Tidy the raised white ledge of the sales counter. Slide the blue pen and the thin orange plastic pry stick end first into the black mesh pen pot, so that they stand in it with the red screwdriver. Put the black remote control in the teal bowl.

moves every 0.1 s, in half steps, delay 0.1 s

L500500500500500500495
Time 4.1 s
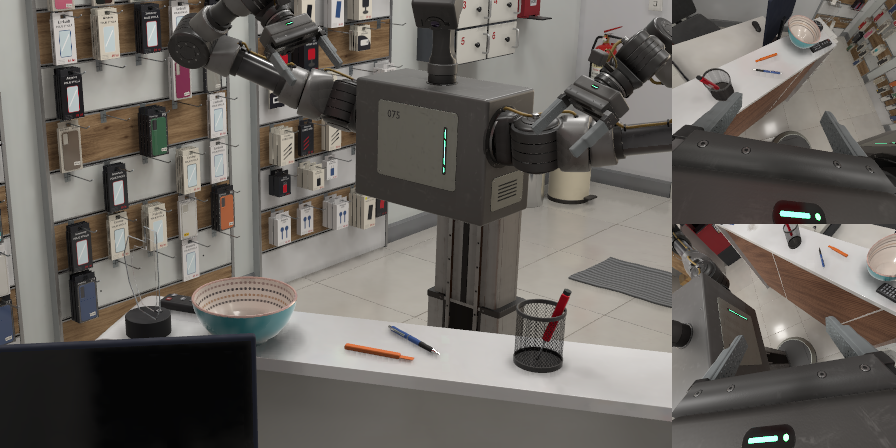C519 R493601786556568452424519438110e420595857 L599616707428565476459489591110e693617738

L495504494504496500500e501490508
L487512487510490497485e499472512
L476524479515482494500e492458503
L467532473519476492491
L462538468523472491500
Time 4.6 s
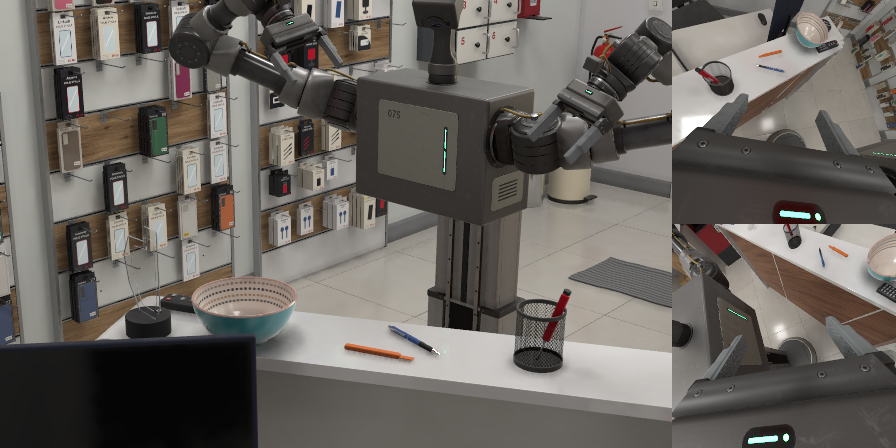C519 R493601786555568452424519438110e420595857 L596620703432569475451483585088e692612739

L462538464525470491492
L464540464527470491500
L464540466525472491492
L462540468525470491500
L462540468525470491493
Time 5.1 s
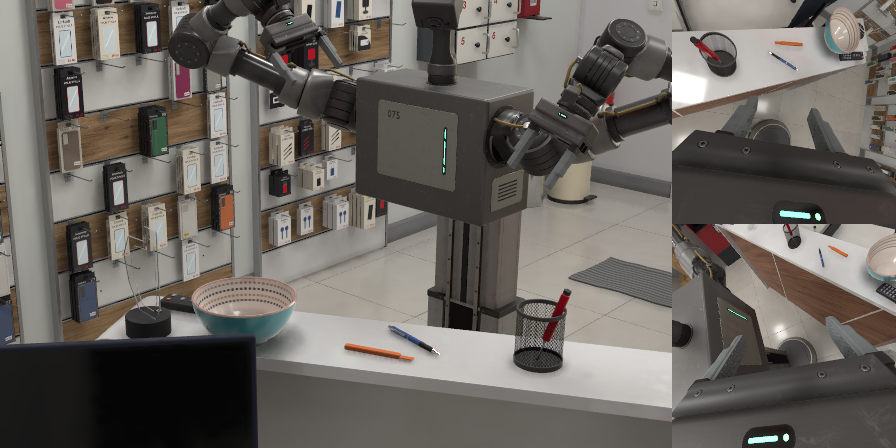C519 R493601785555568452424519438110e421595857 L586630694445580476429471564070e683596730

L462540468525470491500
L462540466525470491493
L462540466525470491500
L462540468525470493494
L462540468525470493500
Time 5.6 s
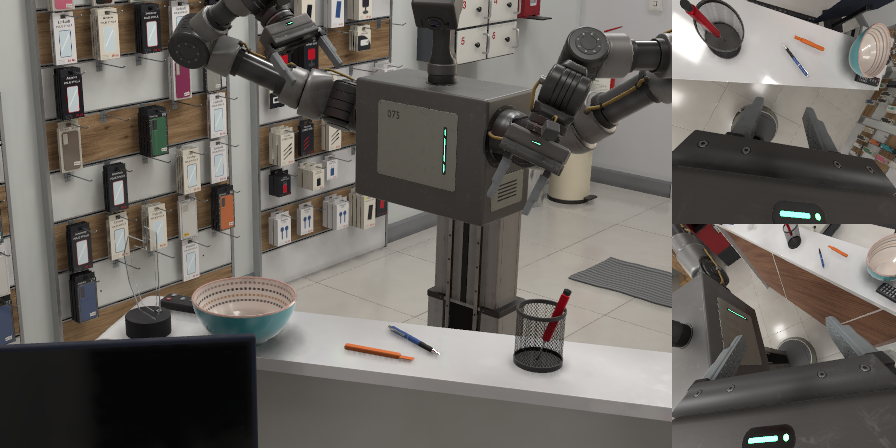C519 R493601786555568452424519438110e421595857 L577641686459589483413466535050e667580720

L462542468525470491495
L462542468525472491500
L460542468525470491497
L460544468525470491500
L463546470525470491500
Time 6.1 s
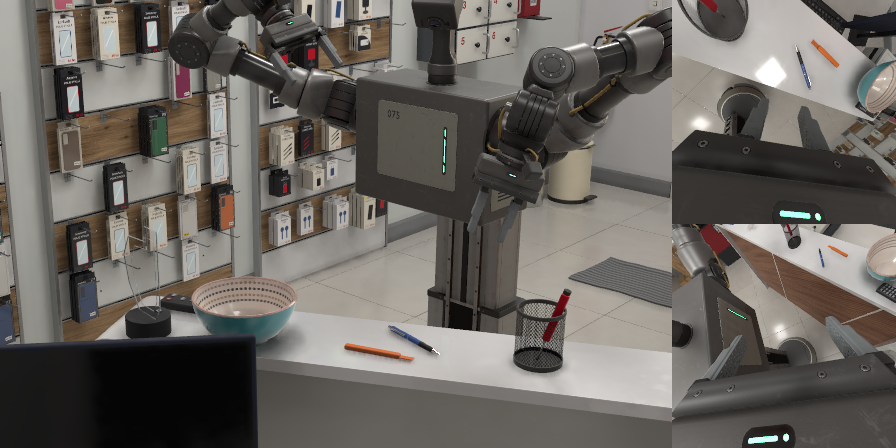C519 R493601786555568452424519438110e421595857 L567652678469595495405469502042e647572708

L463546470525470491500
L463546470525470493500
L461548470525470491500
L461550470525470491500
L461554470525470491500
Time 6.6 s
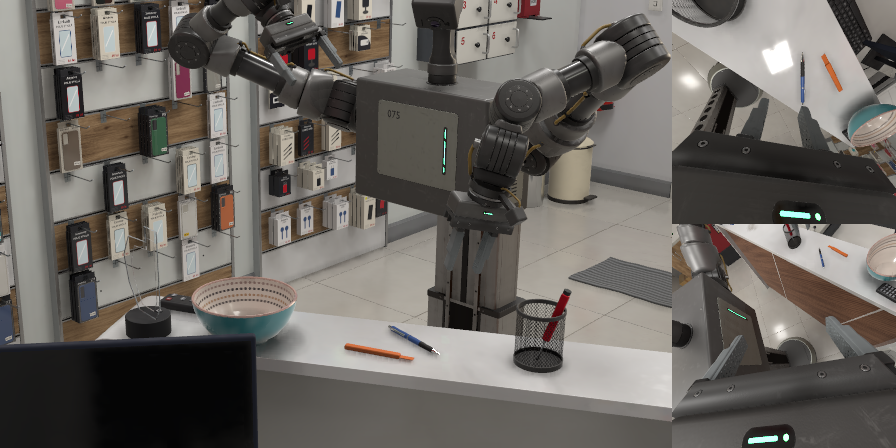C519 R493601786555568452424519438110e421595857 L557664670477597510406481471042e628574696

L461556470525472493500
L461562470525472491500
L461570470525472491500
L469568477519478494500
L482558486512486497500
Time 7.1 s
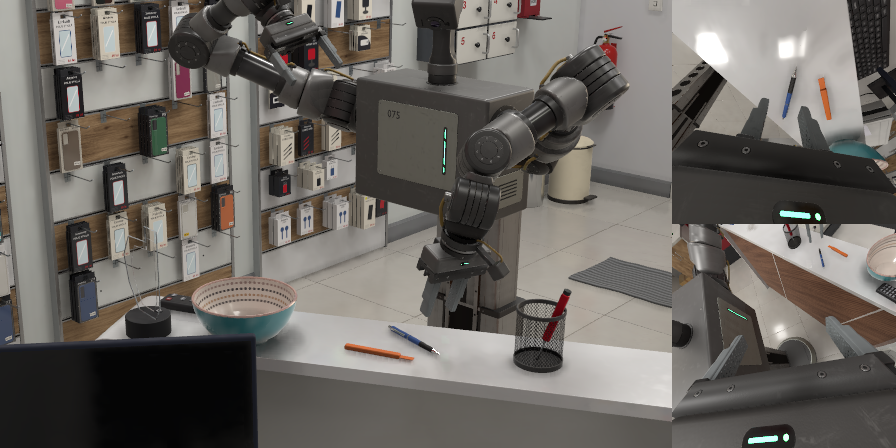C519 R493601786555568452424519438110e421595857 L546681662480594527416498446042e608586685

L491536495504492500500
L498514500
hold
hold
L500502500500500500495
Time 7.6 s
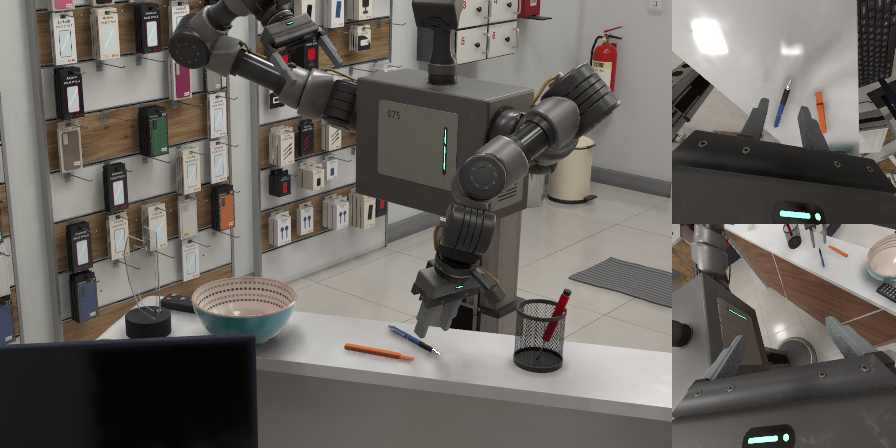C519 R493601786556568452424519438110e420595857 L545687661479593529419500441042e604592682

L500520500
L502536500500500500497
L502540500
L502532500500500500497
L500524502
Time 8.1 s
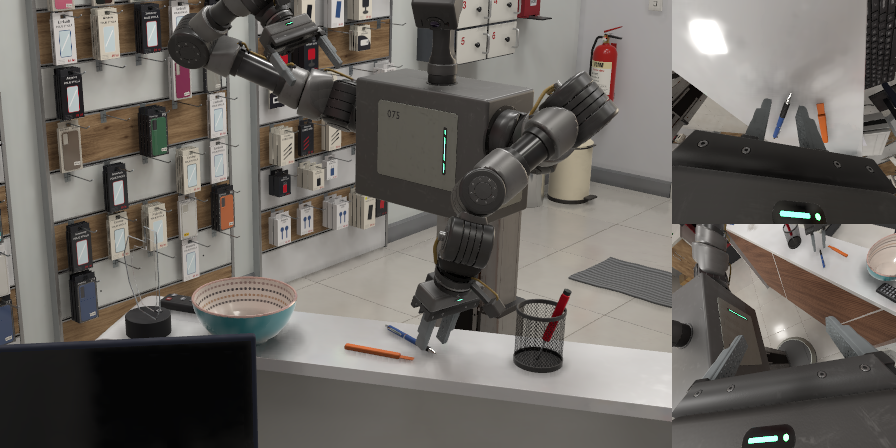C519 R493601785556568452424519438110e420595857 L545694661479593529419500441032e604596680

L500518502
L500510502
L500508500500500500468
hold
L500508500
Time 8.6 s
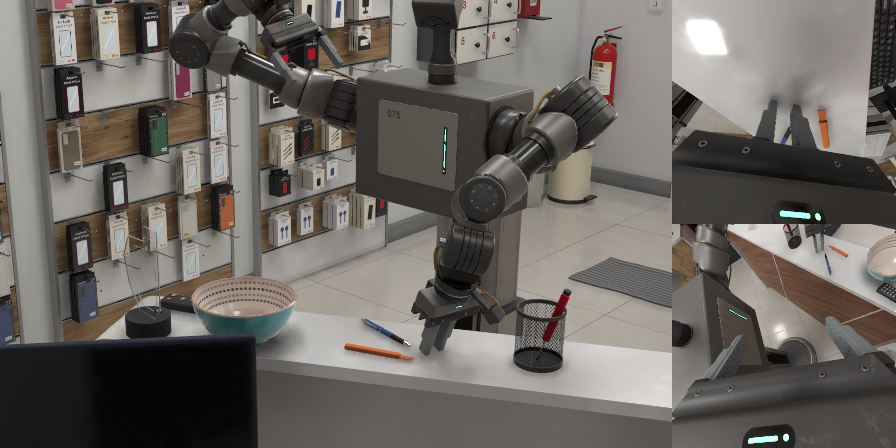C519 R493601786556568452424519438110e420595857 L545696661479593529419500441014e603598679

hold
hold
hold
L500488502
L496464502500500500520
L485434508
